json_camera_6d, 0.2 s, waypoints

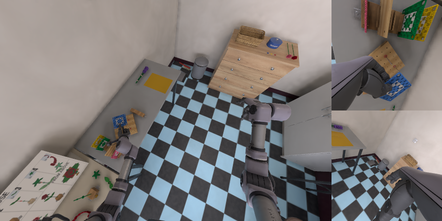R 476 -3 702, 0 44 90, 13 -89 44, 96, tips 15 -12 123, 26 105 124, 5 106 125, -16 106 122, -40 102 103. L -344 116 840, -36 -81 47, 6 -52 -85, 0, tips 15 -40 124, 21 -54 125, 5 -54 125, -12 -42 56, -28 -40 50. Base. Camera 1748, 0 -44 -90
{"right": {"position": [0.476, -0.003, 0.702], "rotation": [-0.992, -0.114, 0.056, 0.127, -0.890, 0.438], "gripper": 0.096, "thumb": [0.015, -0.012, 0.123], "index": [0.026, 0.105, 0.124], "middle": [0.005, 0.106, 0.125], "ring": [-0.016, 0.106, 0.122], "little": [-0.040, 0.102, 0.103]}, "left": {"position": [-0.344, 0.116, 0.840], "rotation": [-0.933, 0.274, -0.234, 0.059, -0.524, -0.850], "gripper": 0.000, "thumb": [0.015, -0.040, 0.124], "index": [0.021, -0.054, 0.125], "middle": [0.005, -0.054, 0.125], "ring": [-0.012, -0.042, 0.056], "little": [-0.028, -0.040, 0.050]}, "base": [0.000, 0.000, 0.000]}

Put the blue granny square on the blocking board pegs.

{"right": {"position": [0.476, -0.003, 0.702], "rotation": [-0.992, -0.114, 0.056, 0.127, -0.890, 0.438], "gripper": 0.096, "thumb": [0.015, -0.012, 0.123], "index": [0.026, 0.105, 0.124], "middle": [0.005, 0.106, 0.125], "ring": [-0.016, 0.106, 0.122], "little": [-0.040, 0.102, 0.103]}, "left": {"position": [-0.345, 0.127, 0.866], "rotation": [-0.939, 0.281, -0.196, 0.008, -0.554, -0.833], "gripper": 0.000, "thumb": [0.019, -0.066, 0.111], "index": [0.020, -0.039, 0.119], "middle": [0.005, -0.042, 0.118], "ring": [-0.012, -0.042, 0.056], "little": [-0.027, -0.040, 0.051]}, "base": [0.000, 0.000, 0.000]}
